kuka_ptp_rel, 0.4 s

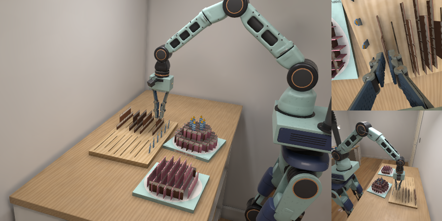R joints 7 46 5 88 -5 46 -88, 590 -39 95, 1 0 -100, 100 -3 1, 10. Torso joints 433. Base. Camera 212 1281 669, 24 -90 -37, -96 -28 6

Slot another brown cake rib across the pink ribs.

PTP_REL {A1 0.04, A2 0.26, A3 -0.02, A4 -0.10, A5 -0.04, A6 -0.11, A7 -0.04}
GRIP(0.0)
